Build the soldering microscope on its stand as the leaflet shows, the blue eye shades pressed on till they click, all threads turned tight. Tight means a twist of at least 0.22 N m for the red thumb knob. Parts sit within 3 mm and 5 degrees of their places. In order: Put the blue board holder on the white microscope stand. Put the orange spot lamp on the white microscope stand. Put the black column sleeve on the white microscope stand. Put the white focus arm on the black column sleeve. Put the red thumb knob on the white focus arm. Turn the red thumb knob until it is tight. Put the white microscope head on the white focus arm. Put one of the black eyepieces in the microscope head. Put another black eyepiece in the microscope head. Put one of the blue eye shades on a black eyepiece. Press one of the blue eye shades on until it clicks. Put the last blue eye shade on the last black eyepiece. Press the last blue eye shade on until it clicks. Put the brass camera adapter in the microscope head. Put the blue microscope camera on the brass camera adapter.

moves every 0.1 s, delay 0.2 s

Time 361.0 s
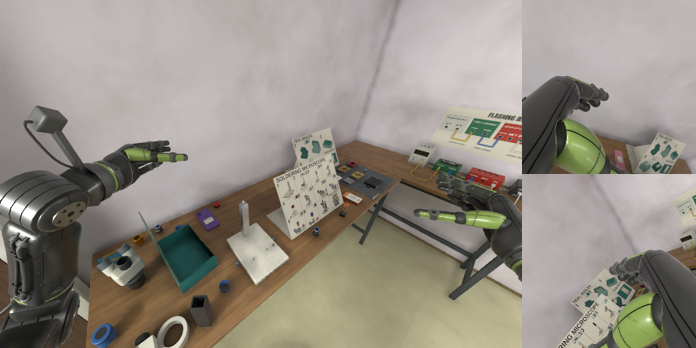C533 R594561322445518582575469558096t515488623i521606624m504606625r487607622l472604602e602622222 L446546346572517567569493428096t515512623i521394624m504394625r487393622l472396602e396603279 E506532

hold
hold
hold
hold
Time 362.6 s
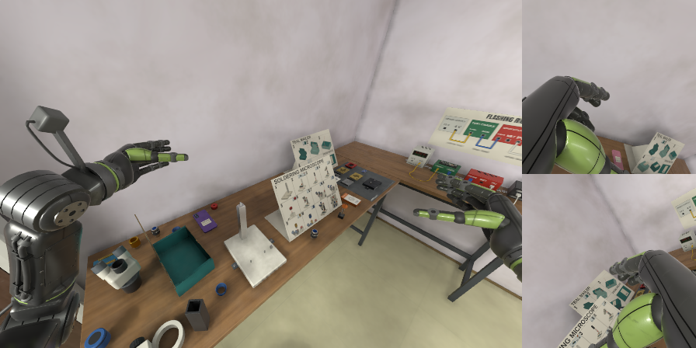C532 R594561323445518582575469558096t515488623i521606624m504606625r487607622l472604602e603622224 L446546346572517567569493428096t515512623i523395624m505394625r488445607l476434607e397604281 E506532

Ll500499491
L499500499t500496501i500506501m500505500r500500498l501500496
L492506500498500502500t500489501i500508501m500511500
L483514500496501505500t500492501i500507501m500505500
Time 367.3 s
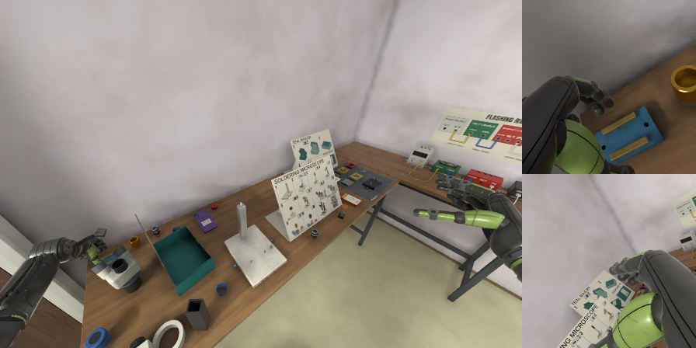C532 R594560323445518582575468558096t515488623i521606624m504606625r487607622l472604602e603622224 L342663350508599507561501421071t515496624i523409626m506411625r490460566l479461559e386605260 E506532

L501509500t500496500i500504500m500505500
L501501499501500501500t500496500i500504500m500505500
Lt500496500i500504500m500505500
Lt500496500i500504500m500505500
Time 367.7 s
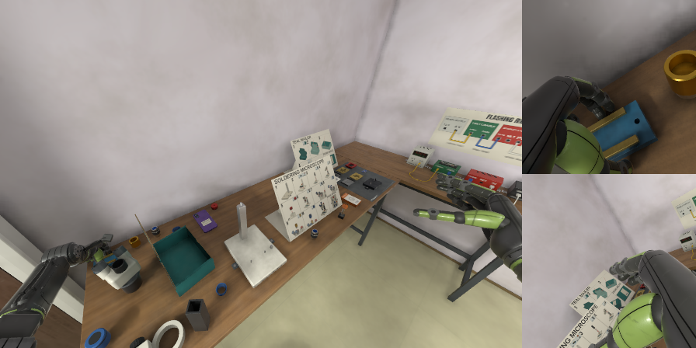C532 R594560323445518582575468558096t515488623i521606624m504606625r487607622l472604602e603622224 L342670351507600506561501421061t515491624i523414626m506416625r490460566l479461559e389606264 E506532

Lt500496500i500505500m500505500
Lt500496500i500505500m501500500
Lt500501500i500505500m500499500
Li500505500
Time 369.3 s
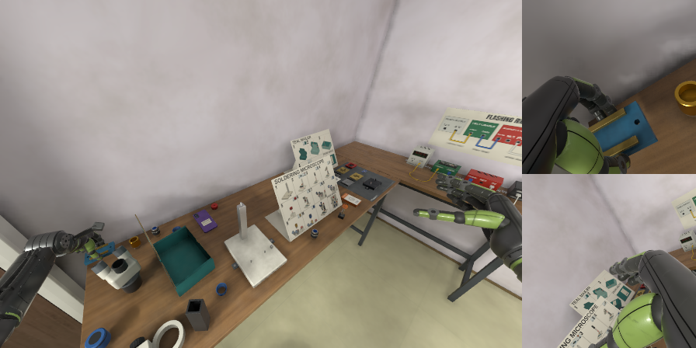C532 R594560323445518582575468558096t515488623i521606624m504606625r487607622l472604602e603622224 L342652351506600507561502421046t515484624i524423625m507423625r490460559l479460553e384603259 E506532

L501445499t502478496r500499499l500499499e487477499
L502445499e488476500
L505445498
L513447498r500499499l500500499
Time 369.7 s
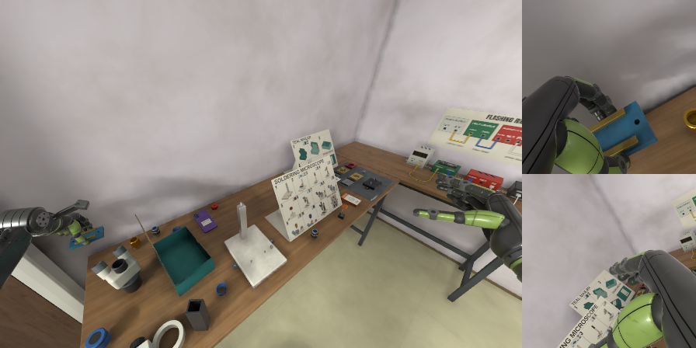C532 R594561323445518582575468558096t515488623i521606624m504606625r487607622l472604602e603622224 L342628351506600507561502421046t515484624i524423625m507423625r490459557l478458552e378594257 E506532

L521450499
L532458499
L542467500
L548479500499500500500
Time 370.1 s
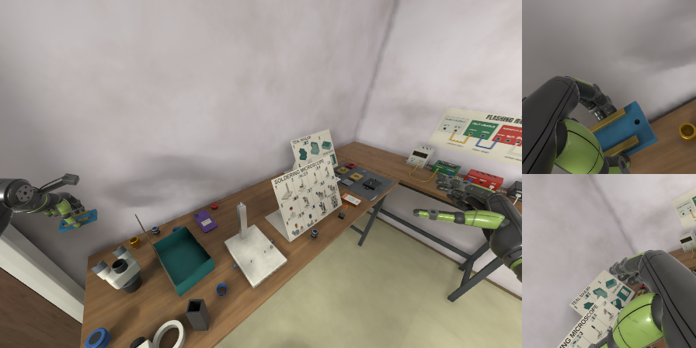C532 R595561323445518582575468558096t515488623i521606624m504606625r487607622l472604602e603622224 L349606351506599508561502421046t515484624i524423625m507423625r490458556l478458551e375586258 E506532

L552488500
L554494500
L554496500
L554497500
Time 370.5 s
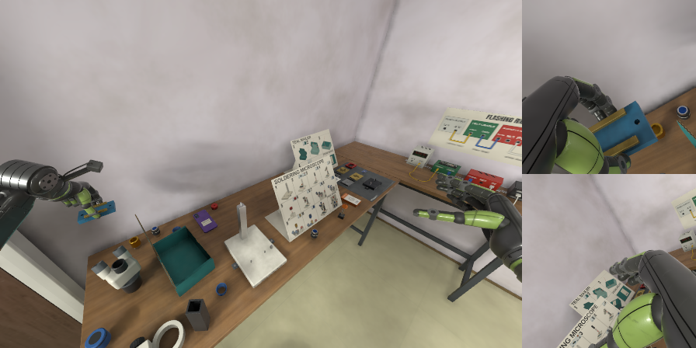C532 R594561323445518582575468558096t515488623i521606624m504606625r487607622l472604602e603622224 L367599352506600507561502421046t516484624i524423625m507423625r490458556l478458551e375584260 E506532

L554498500
L554498500
L553497500
L553497500
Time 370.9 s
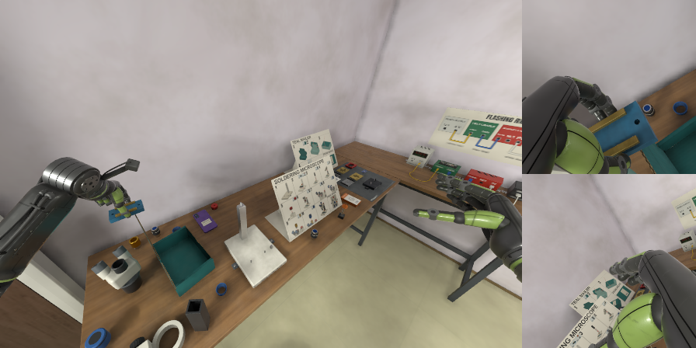C532 R594561323445518582575468558096t515488623i521606624m504606625r487607622l472604602e603622224 L394598352506600507561502421046t516484624i524423625m507423625r490458556l478458551e379588267 E506532

L554497499e519503528
L554497499e515493527
L552497499e513488526
L552498500e516486528
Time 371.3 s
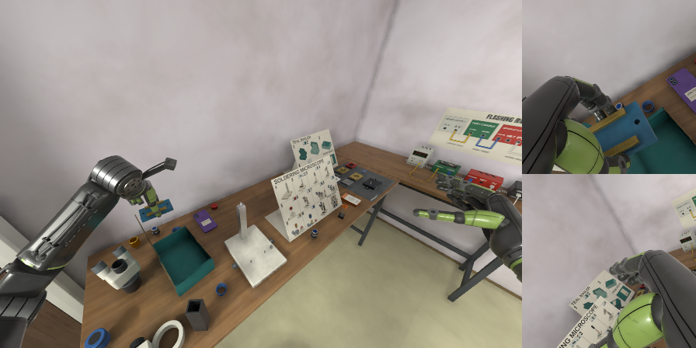C532 R594561323445518582576469558096t515488623i521606624m504606625r487607622l472604602e603622224 L418598353506600507561502421046t516484624i524423625m507423625r490458556l478458551e387592279 E506532

L553498500e521486530
L553498500e523483530
L553498500e523476529
L553498499e524472528
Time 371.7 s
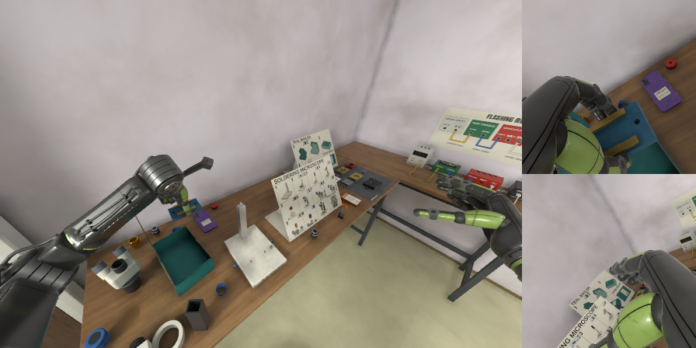C532 R594560323445518582575469558096t515488623i521606624m504606625r487607622l472604602e603622224 L438598353506600507561502421046t516484624i524423625m507423625r490458556l478458551e395586292 E506532

L552498499e529473527
L552499499e534478525
L552500500e539481523
L551507500e538482519
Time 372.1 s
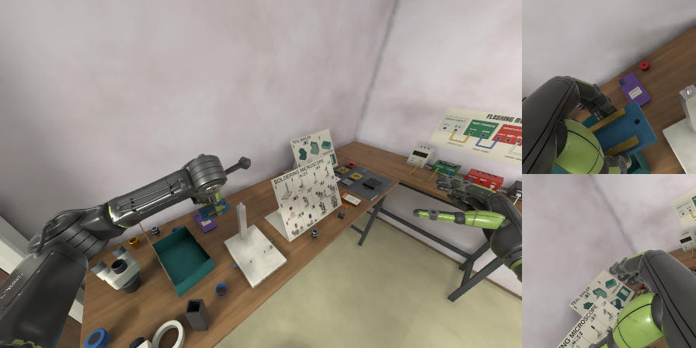C532 R594561323445518582576469558096t515488623i521606624m504606625r487607622l472604602e603622224 L465598354507600507561501421046t516484624i524423625m507423625r490458556l478458551e407574305 E506532

L548515499e536482515
L541525499e533485511
L533535500e526491507
L521543500e520501504
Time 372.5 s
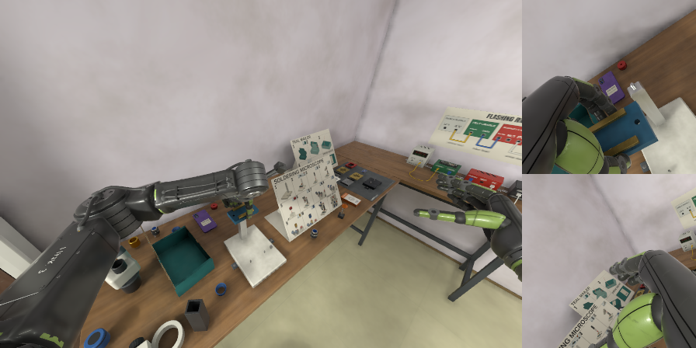C532 R594561323445518582576469558096t515488623i521606624m504606625r487607622l472604602e602622224 L485601354507600506561501421046t516484624i524423625m507423625r490458556l478458551e424566313 E506532

L512548499e513515501
L505551499e509524499
L500551499
L499550499
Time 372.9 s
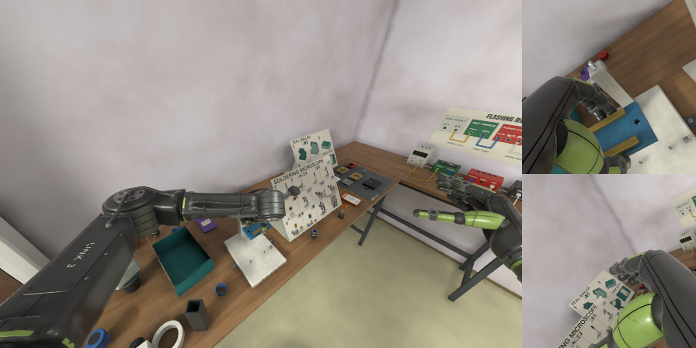C532 R594561323445518582576469558096t515488623i521606624m504606625r487607622l472604602e602622224 L496621354507600506561501421046t516484624i524423625m507423625r490458556l478458551e433567315 E506532

L499550499
L499546499
L499540499
L499531499
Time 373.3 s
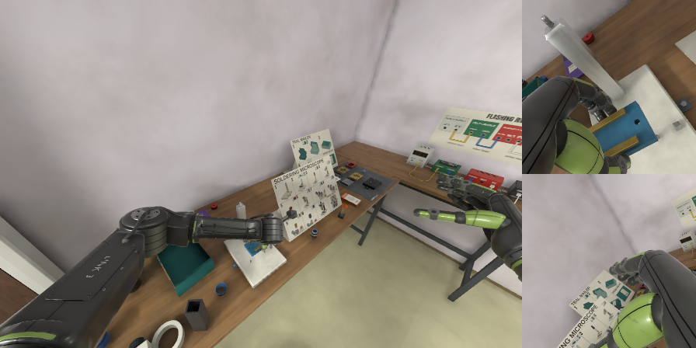C532 R594560323445518582575469558096t515488623i521606624m504606625r487607622l472604602e602622224 L496647354507600506561501421046t516484624i524423625m507423625r490458556l478458551e436579313 E506532

L498522499
L499510499
hold
hold
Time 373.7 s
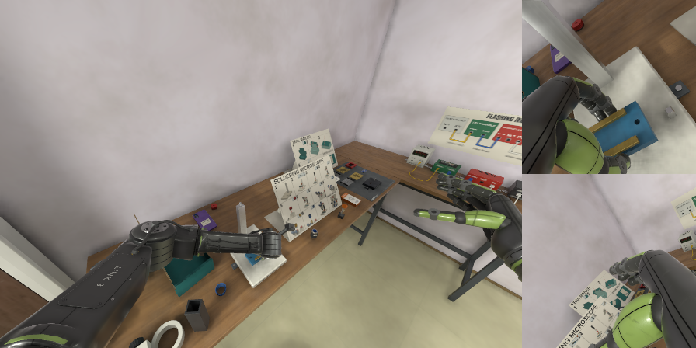C532 R594561323445518582576469558096t515488623i521606624m504606625r487607622l472604602e602622224 L496659354507600506561501421046t516484624i524423625m507423625r490458556l478458551e438587311 E506532

hold
hold
L498498500
L497499500
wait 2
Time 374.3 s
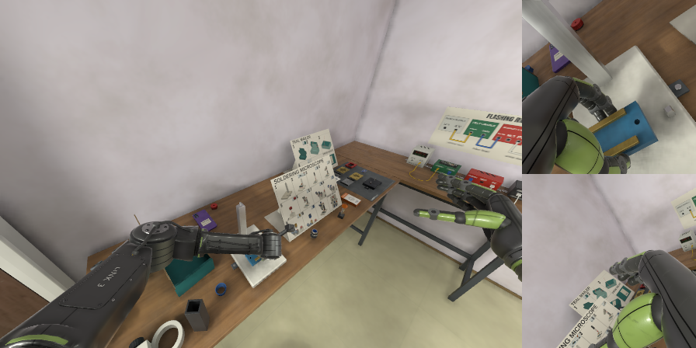C532 R594561323445518582575469558096t515488623i521606624m504606625r487607622l472604602e602622224 L496660354507600506561501421046t516484624i524423625m507423625r490458556l478458551e438588311 E506532

hold
L500503501499501499500
L500508503
L500508502499500500500
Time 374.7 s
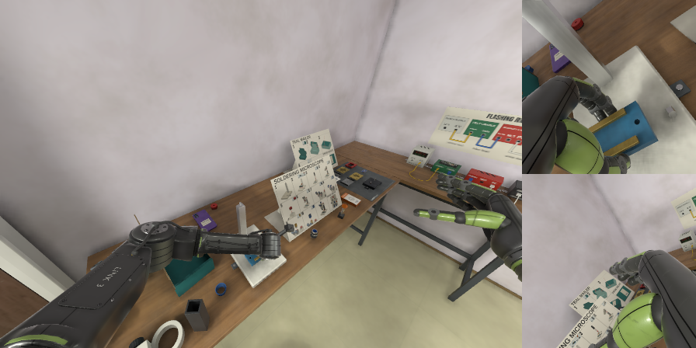C532 R594560323445518582575469558096t515488623i521606624m504606625r487607622l472604602e602622224 L496660355507600506561501421046t516484624i524423625m507423625r490458556l478458551e438588311 E506532

L500506500
L500505499
L499506499
hold
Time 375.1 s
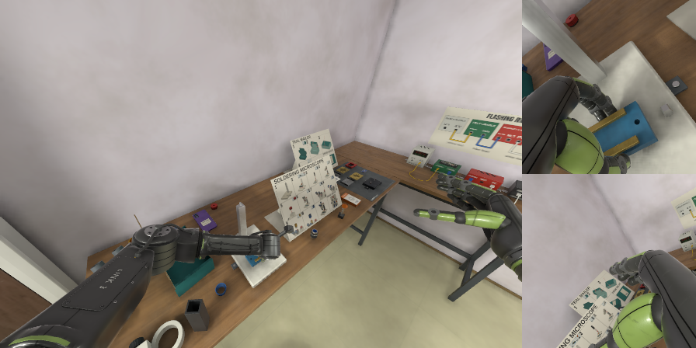C532 R594561323445518582575469558096t515488623i521606624m504606625r487607622l472604602e602622224 L496664355507600505561500420046t516484624i524423625m507423625r490458556l478458551e439590310 E506532

L499500499
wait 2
Lt501489499i500505500m499506499
L499498499t499500500i500501500m500501500
L499497499t500502500i500498500m500498500
Lt500504500i500496500m500496500
L499497499t500509500i500490500m500490500r500501502l500501501
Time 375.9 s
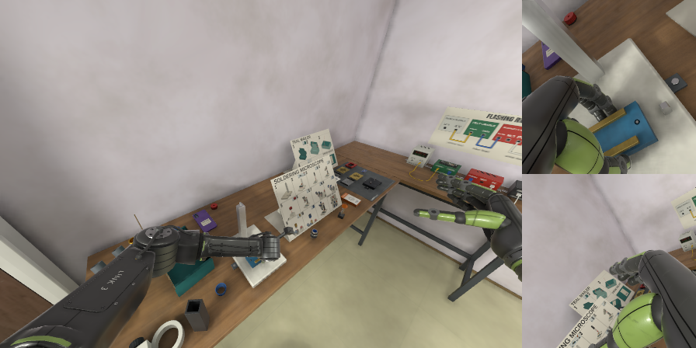C532 R594561323445518582575469558096t515488623i521606624m504606625r487607622l472604602e602622224 L496665355507600505561500420048t516485625i524422625m506422625r490458556l478458551e440591310 E506532

L499495499r500503503l501503503
L498486499t500505500i500495500m500495500r500501506l500501504
L495475498501500499500t500501500r500501504l501501503e490485505
L488464496503501496500r500500503l501501505
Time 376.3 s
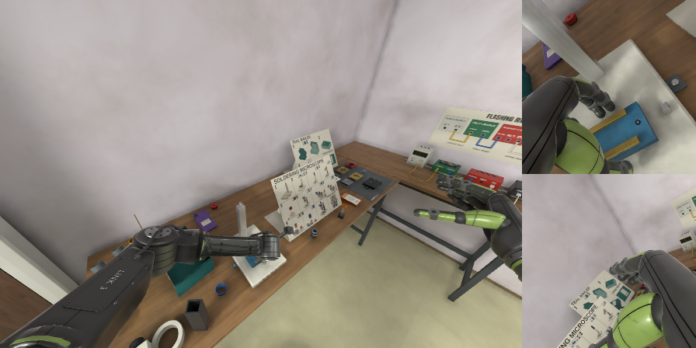C532 R594560323445518582575469558096t515488623i521606624m504606625r487607622l472604602e602622224 L496665355507600505560500420062t515492625i524414626m506415625r490459557l478459551e439590310 E506532

L480457495504501494500r500500502l501501504
L474454494506501491500r500500502l500500503
L470455493508501489500r500500502e449481489
L469456492508501488500r500500502l500500501e447480484
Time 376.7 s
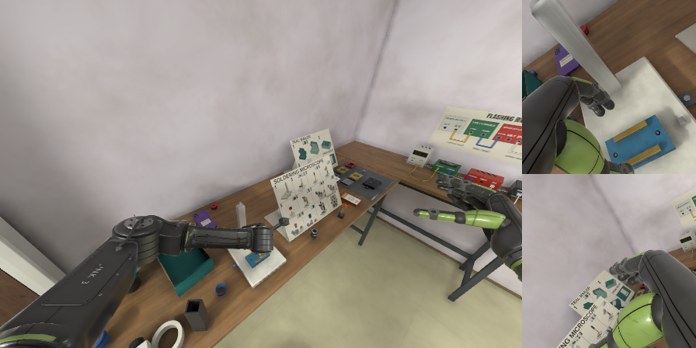C532 R594561323445518582575469558096t515488623i521606624m504606625r487607622l472604602e602622224 L493652354511599508560500420068t515495625i524412626m506412625r490460562l479461557e428583311 E506532

L469456493508501488500e450480480
L469456493508501488500e451481475
L470456493508501488500
L470456493508501488500
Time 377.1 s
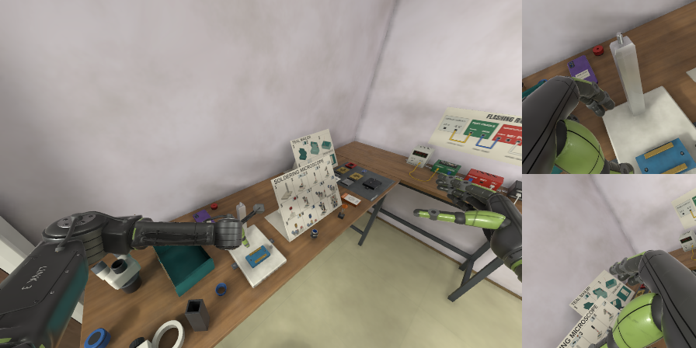C532 R594561323445518582575468558096t515488623i521606624m504606625r487607622l472604602e603622224 L481632352528594520559500419067t515495625i524412626m506412625r490460565l479461559e406574304 E506532

L469456494508501488500
L470457496508501488500
L470457499508501488500
L470457500508501488500
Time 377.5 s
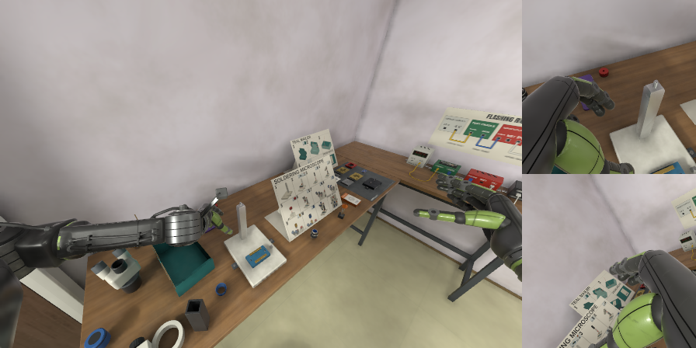C532 R594561323445518582575469558096t515488623i521606624m504606625r487607622l472604602e603622224 L466610350546583532557500418067t515495625i524412626m506412625r490460565l479461559e387567289 E506532

L470458499507501489500
L473461495507501490500
L478466490507501491500
L484474489505501492500
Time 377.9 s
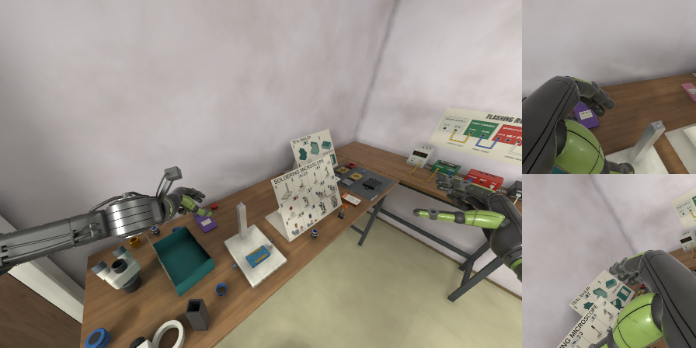C532 R594561323445518582575468558096t515488623i521606624m504606625r487607622l472604602e603622224 L454590350560569541556500417067t515495625i524412626m506412625r490460565l479461559e374562271 E506532

L489481491504501494500
L494490495
L498497498
hold
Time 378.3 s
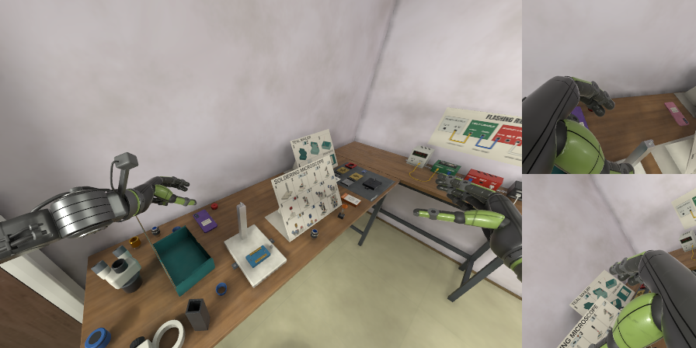C532 R594560323445518582575468558096t515488623i521606624m504606625r487607622l472604602e603622225 L446578347568558545555500416067t515495625i524412626m506412625r490460565l479461559e369559256 E506532

hold
hold
hold
L501500499
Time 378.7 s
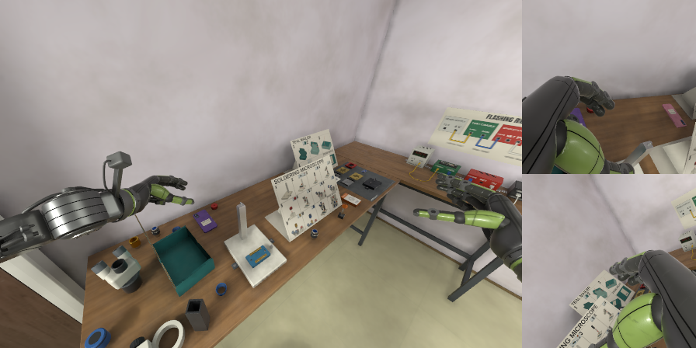C532 R594560323445518582575468558096t515488623i521606624m504606625r487607622l472604602e603622224 L446577346568557545555501416067t515495625i524412626m506412625r490460565l479461559e369559255 E506532

hold
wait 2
B500499503
B501496511
B502493523
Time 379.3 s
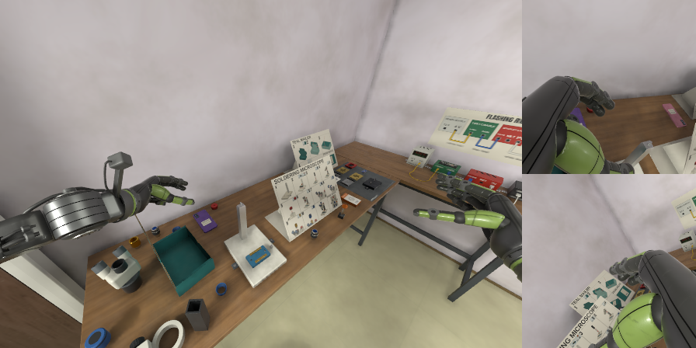C532 R594560323445518582575468558096t515488623i521606624m504606625r487607622l472604602e603622224 L446577346568557545555500416067t515495625i524412626m506412625r490460565l479461559e369559255 E506532

B502489536
B503485547
B504482556
B505481563
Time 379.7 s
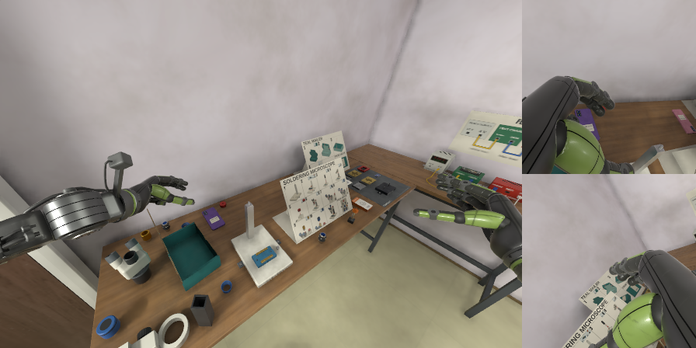C532 R595560323445518582575468558096t515488623i521606624m504606625r487607622l472604602e603622222 L446578346568557545555500416067t515495625i524412626m506412625r490460565l479461559e369559257 E506532

B505479569
B506477574
B506477575
B506477575
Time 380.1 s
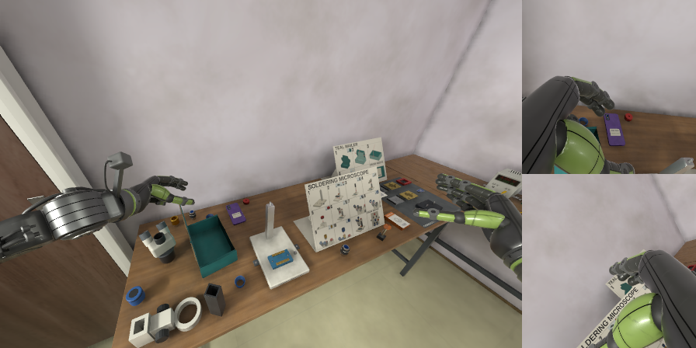C532 R594560323445518582575468558096t515488623i521606624m504606625r487607622l472604602e602622221 L446577346568557545555500416067t515495625i524412626m506412625r490460565l479461559e369559259 E506532

B505478572
B505479568
B505481562
B504484553
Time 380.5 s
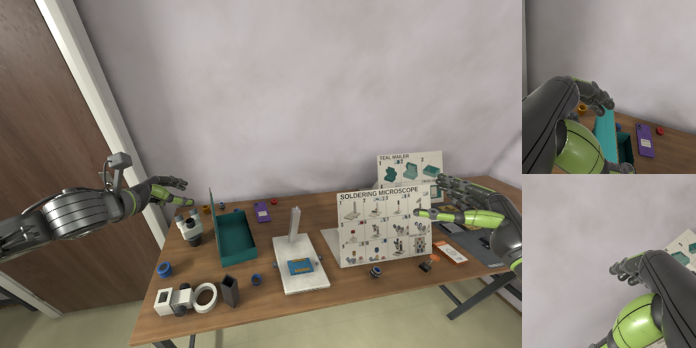C532 R594561323445518582575469558096t515488623i521606624m504606625r487607622l472604602e602622222 L446577346568557545555501416067t515495625i524412626m506412625r490460565l479461559e368559258 E506532

B503487543
B502490533
B501493521
B500497509
